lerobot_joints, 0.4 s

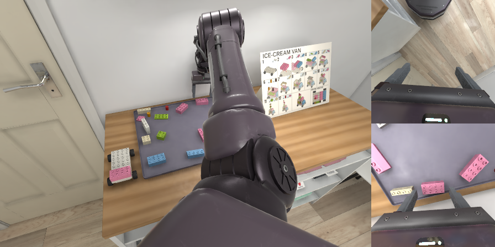R joints -49 127 -45 53 19 59 -171, 347 -764 60, 0 0 -100, 83 55 0, 76. L joints 121 22 -115 93 -76 28 159, 504 89 140, 0 0 -100, 0 100 0, 110. Torso joints 629. Base. Head -63 43. Camera 93 -77 545, 33 -65 -69, -89 -45 0
{"right_j1.pos": -48.7, "right_j2.pos": 127.2, "right_j3.pos": -45.5, "right_j4.pos": 53.2, "right_j5.pos": 19.5, "right_j6.pos": 59.1, "right_j7.pos": -171.4, "right_grip.pos": 69, "left_j1.pos": 120.8, "left_j2.pos": 21.5, "left_j3.pos": -114.9, "left_j4.pos": 93.0, "left_j5.pos": -75.8, "left_j6.pos": 27.7, "left_j7.pos": 158.6, "left_grip.pos": 100, "t1.pos": 629.0, "forward.pos": 0.0, "left.pos": 0.0, "turn_left.pos": 0.0, "pan.pos": -62.9, "tilt.pos": 43.1}

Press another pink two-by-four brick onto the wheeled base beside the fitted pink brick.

{"right_j1.pos": -47.2, "right_j2.pos": 128.9, "right_j3.pos": -46.4, "right_j4.pos": 54.4, "right_j5.pos": 20.6, "right_j6.pos": 60.5, "right_j7.pos": -156.6, "right_grip.pos": 69, "left_j1.pos": 120.9, "left_j2.pos": 21.5, "left_j3.pos": -114.9, "left_j4.pos": 92.9, "left_j5.pos": -75.9, "left_j6.pos": 27.8, "left_j7.pos": 158.6, "left_grip.pos": 100, "t1.pos": 628.1, "forward.pos": -0.1, "left.pos": 0.0, "turn_left.pos": 0.0, "pan.pos": -62.9, "tilt.pos": 43.1}
